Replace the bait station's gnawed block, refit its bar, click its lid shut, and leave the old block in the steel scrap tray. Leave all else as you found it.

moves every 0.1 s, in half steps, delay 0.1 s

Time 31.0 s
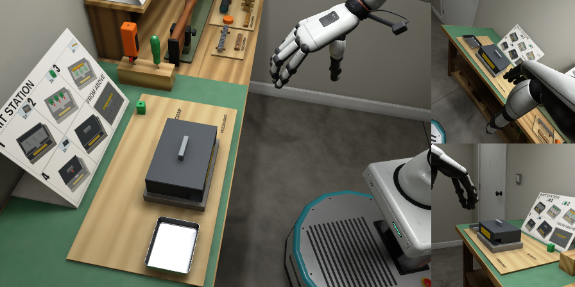C552 R571650429499600500402499480136t521485675i530648677m506649678r482650673l460647646e686587381

hold
B505498500
B517494500
B531488501
B542483501
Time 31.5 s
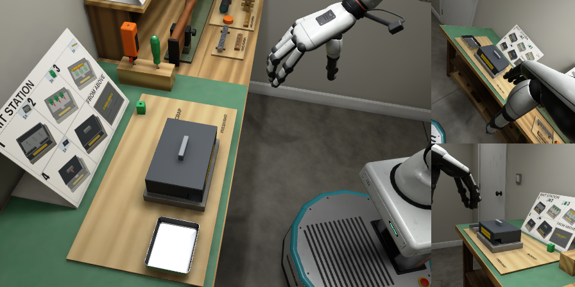C552 R568650429499600501402499480136t521484675i530648677m506649678r482650673l460647646e683587381

B547482501
R498500501 B545483501
B535487501
B520492500
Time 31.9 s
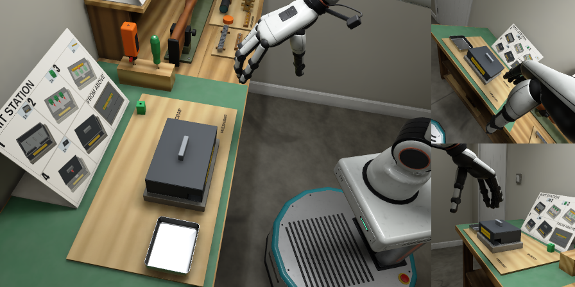C552 R544650433499600500402500479136t521484675i530648677m506649678r482650673l460647646e663587384

hold
hold
hold
hold
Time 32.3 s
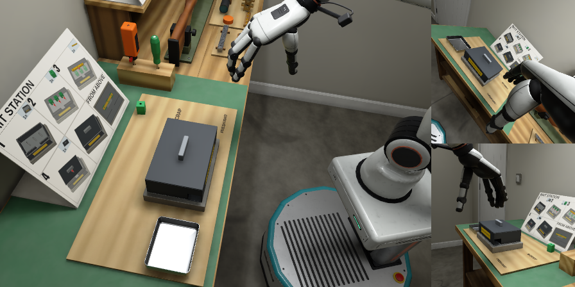C552 R542650434499600500402499479136t521484675i530648677m506649678r482650673l460647646e657587385

hold
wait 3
Ri501500500r500491501l500499501
Ri502500500m502500500r500454496l502475509
Ri503500500m503500500r502415462l507431500
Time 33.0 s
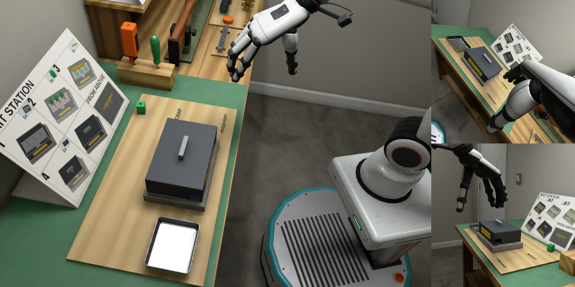C552 R542650434499600500402499479136t521484675i530648677m506649678r482647673l460647646e657587385

Rr503426433l510414462
Rr503464432l506444435
Rr501493463l502483445
Rr501499488l501500479
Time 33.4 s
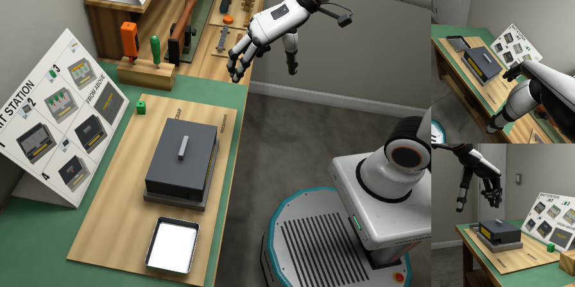C552 R542650434499600501402499480136t521484675i533648677m508649678r485559618l469560626e657587385

Rr500500497l501500497
R494500496t500505501i501492501m500495500r500500498l501500496
R482502485500504500500t500510501i501487501m500489500
R465506472500508500500t500512501i500487500m500488500r500500499
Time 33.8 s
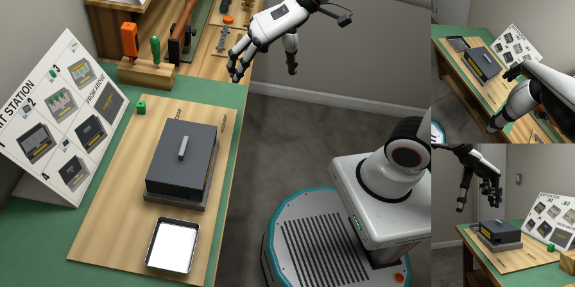C552 R541650433499600501402499479136t521486676i533646678m509648678r486557595l470555588e657587386

R447510457500512500500t500513500i500489500m500488500l500500499
R433512446500514500500t500512500i500488500m500488500
R427514440501514502500t500512500i500488500m500488500
R425518439501514504500t500513500i500488500m501488500
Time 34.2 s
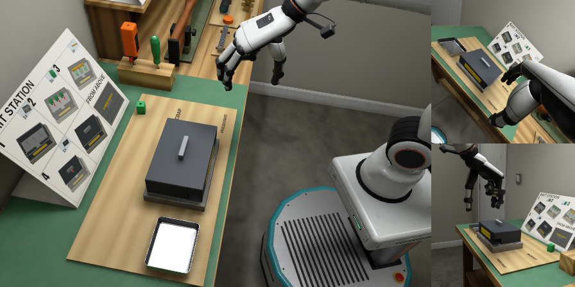C552 R531652425501600500401501488106t522503677i534628678m508631678r486557594l470555585e655586390

R425520439500516506500t500512500i500488500m501488500
R427522440500516506500t500511500i500488500m500488500
R427526440500516506500t500510500i500488500m500488500
R427528440500514506500t500510500i500488500m500488500
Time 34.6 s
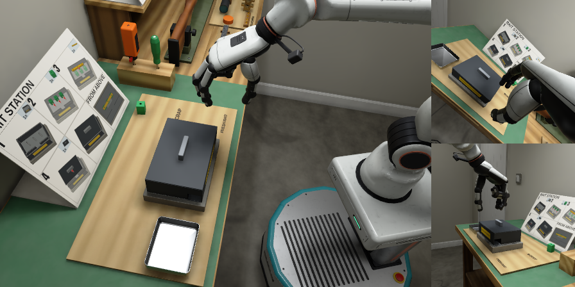C552 R514657411500600501400500499074t522518677i534611678m509615678r486557594l470555585e648586394

R427530440500514506500t500509500i500488500m500488500
R430532441500514506500t500509500i500489500m500488500
R433534445500514506500t500510500i500495500m500489500
R442530452500512506500t500510500i500496500m500495500
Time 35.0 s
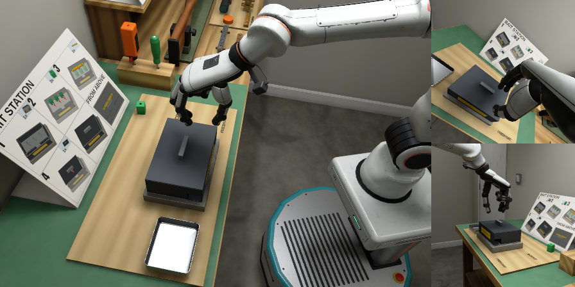C552 R498664399498600501401498510047t522530677i534596678m509599678r486557594l470555585e635586396

R456520464500510506500t500501500i500497500
R476512479t501510497i499492498m500493497r500501497l501501498
R491504492499502504500t500503500i500500499m500498500r500501500l501500500
Rt500508499i500498499m500497499r500500499l500500499
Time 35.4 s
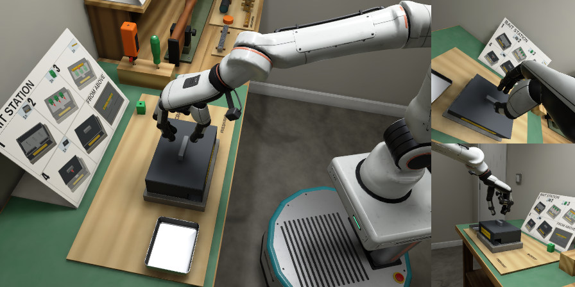C552 R488669390496600501402496517032t522538676i533590678m509592677r486557593l470556584e626587394

Rt499496501i501504501m500503501r500500501l500500501
Rt500501500i500501501m499500500
Rt499498501i500502501m500502501r500500501
hold
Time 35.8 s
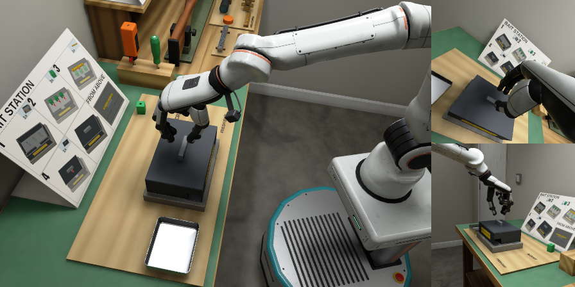C552 R488669390495600501402495518028t522542676i534591678m509591677r486557593l470556584e626587394

R505498503
hold
R503496501
hold
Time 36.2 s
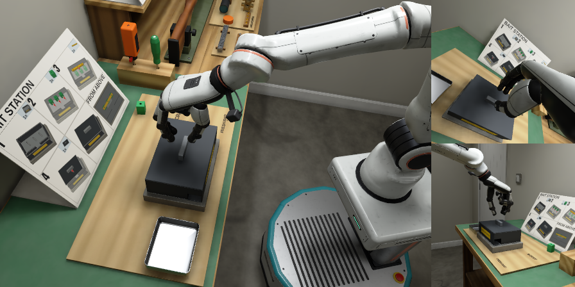C552 R488669390495600501402494518030t521541677i534592678m509592678r486557594l470556585e627587394

hold
R506514492
R509530482
R509540482
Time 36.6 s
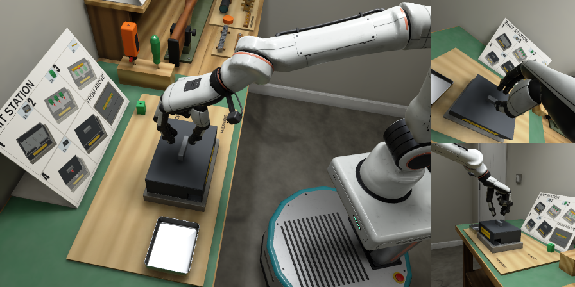C552 R489671389495600501402495518030t521541677i534592678m509592678r486557594l470556585e627587394

R506542487500498500500
R504536492
R504528499
R503514501
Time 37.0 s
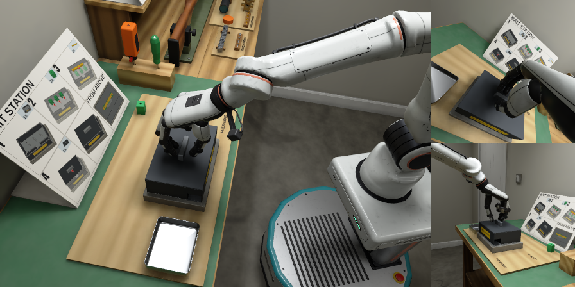C552 R489679386495600501402495517030t521541677i534592678m509592678r486557594l470556585e625588394

hold
hold
Rt500503500i500497500m500497500
Rt500506500i500495500m500495500
Ri500495500m500495500
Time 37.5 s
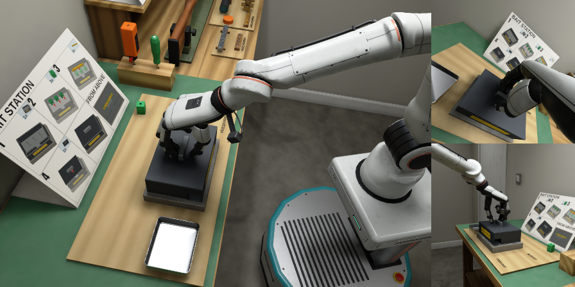C552 R490681386495600501402495517026t521543677i534590678m509591678r486557594l470556585e625588394

Rt500505500i500495500m500495500
Rt500504500i500500499m499500500
Rt500504500m500501500
Rt500505500i500501500
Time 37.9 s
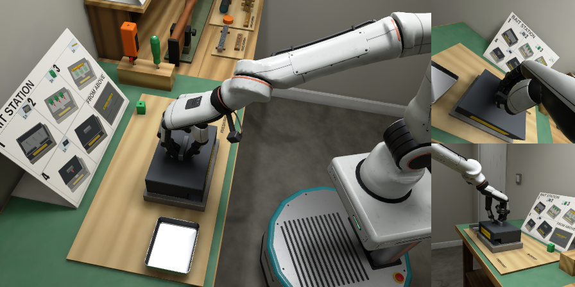C552 R489681387495600501402495517017t521549677i534587678m509588678r486557594l470556585e625588394

Rt500504500i500501501
Rt500505500i500501500
Rt500504500
Rt500504500
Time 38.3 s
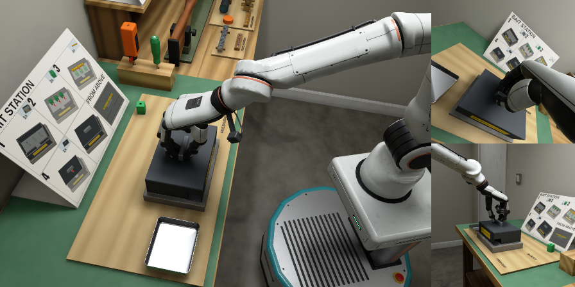C552 R490681387495600501402495517013t521554677i534589678m509589678r486557594l470556585e625588394

Rt500505498i499497499m500496498
Rt502517493i498490498m499490496r500501496l501500497
Rt503529487i498485495m499485493r500500496
Rt504532486i498484495m499484493r500500496l501501496
Ri498485495r500500496l501501496
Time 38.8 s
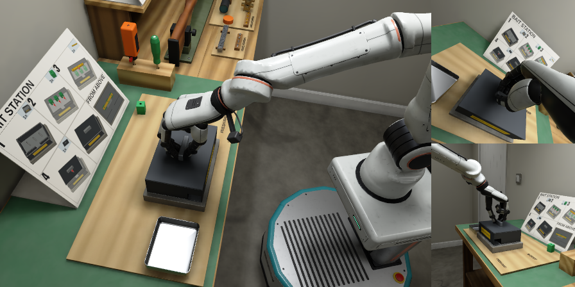C552 R490681386495600501402495517008t521557676i533587678m509587677r486558591l470556582e625588394

Rr500500496
Rr500501496l500501497
Rr500501496l500501497
hold
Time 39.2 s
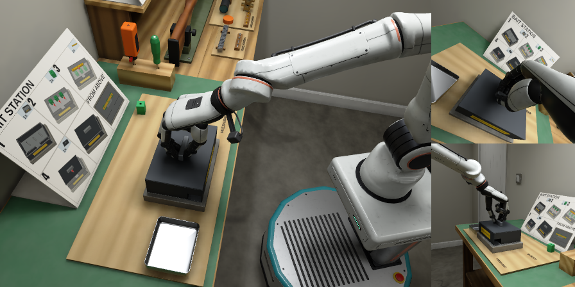C552 R490681386495600501402495517008t521557676i533586677m509586677r486557587l470557578e625588394

Rr499501496l500501497
hold
Rr499501497l500501497
hold
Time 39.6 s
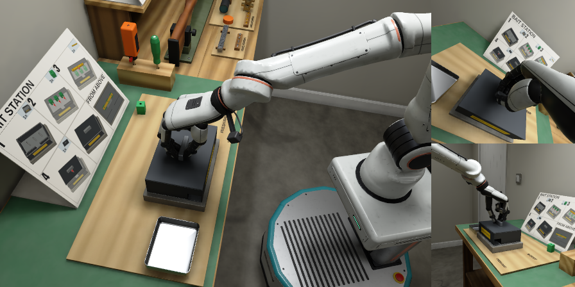C552 R490681386495600501402495517008t521557676i533586677m509586677r486559581l469559574e625588394

Rr500502499
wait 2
R501492502498500501500
R501486502496500501500
R501482502494500502500
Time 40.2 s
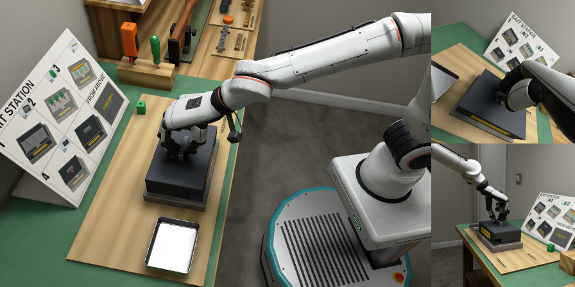C552 R490681387495600500402495517008t521557676i533586677m509586677r486560580l469559572e625588394

R503480501494500502500
R503486501
R503484501
R503482501506500498500
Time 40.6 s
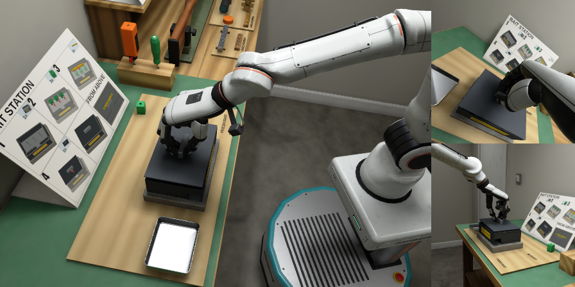C552 R489678386494600497402494517008t521557676i533586677m509586677r486560580l469559572e626587394

R502482499508500497500
R501488497506500498500
R502494499
hold
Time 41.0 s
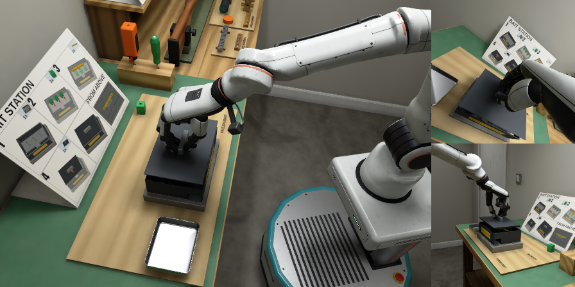C552 R489675386495600501402495517008t521557676i533586677m509586677r486560580l469559572e626587394

hold
R496482501
R484466503
R456466508
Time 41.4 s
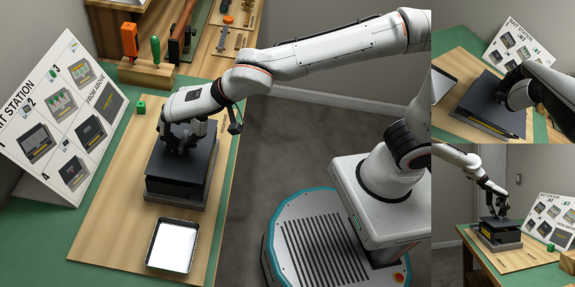C552 R489674386495600501402495517008t521557676i533586677m509586677r486560580l469559572e626587394

R431478515
R411490517
R401494519
R405498519499500504500
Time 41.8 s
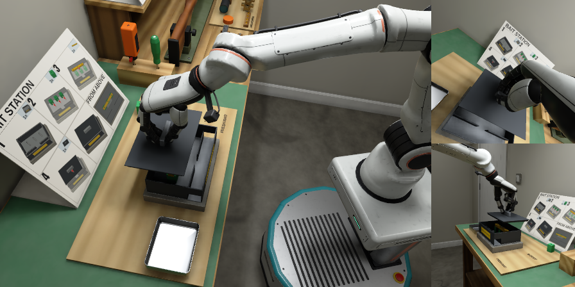C552 R475668389496600501402496517008t521557676i533586677m509586677r486560580l469559572e613591394

R412500519
R427514516
R444532510t503530487r500501499
R462562506
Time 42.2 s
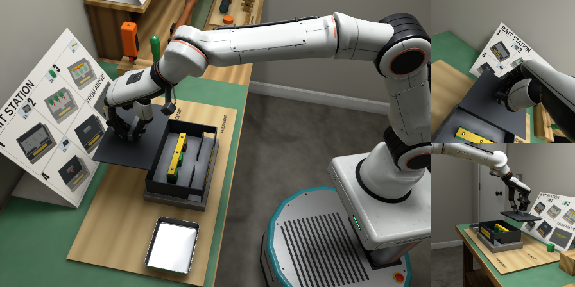C552 R456670392496600501401496517008t521557676i533586677m509586677r486560580l469559572e595600394

R475586506
R487600504
R494598502
R500578500
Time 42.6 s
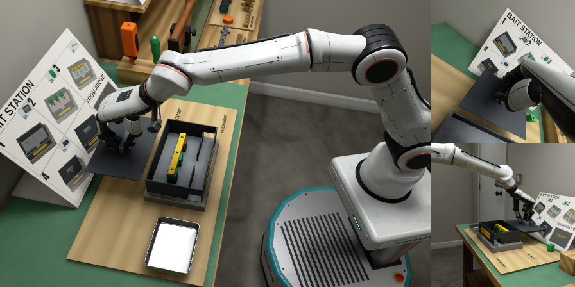C552 R449685394495600501402495517008t521557676i533586677m509586677r486561579l469559572e587606395

R502556499
R502536499
R504526499t502523491i498488496m499489496
R502510499t501508498i499496499m500496499
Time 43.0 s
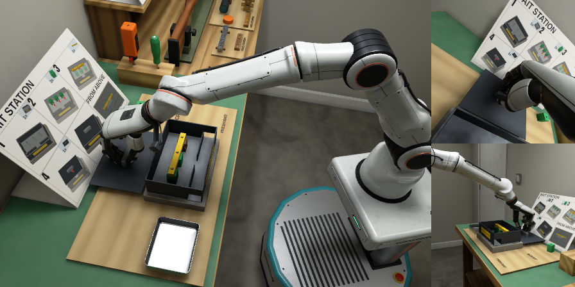C552 R448702394495600501402495517008t521557676i533586677m509586677r486561579l469559572e584609395

Rt500499500i500501500m500501500
R503498501t500499500
Rt500499500i500502500m500502500
Rt500499500i500502500m500502500
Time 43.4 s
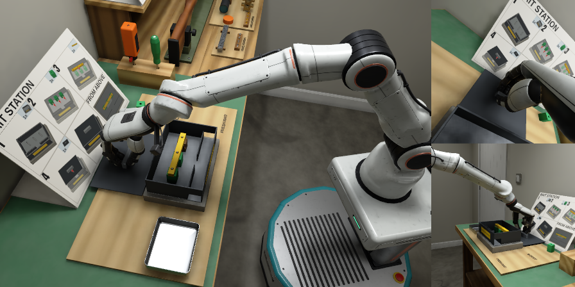C552 R448703394494600501402494517012t521555676i533588678m509588678r486561579l469559572e584609395

Rt500496500i500504500m500504500
Ri500503500
Rt500493500i500501500m500501500r500498503l501498503
Rt500493500i500499500m500498500r500499505l500498505
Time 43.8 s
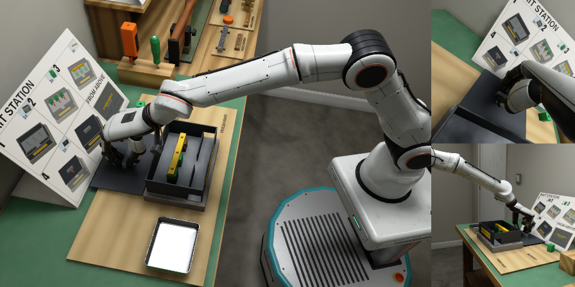C552 R448703394494600501402494517020t521551676i533592678m509592678r486561579l469559572e584609395

Ri500497500m500497500r500496507l501496506
Rt500497500r500498508l501498507
Rr500500505l501500505
Rr500501505l500501504
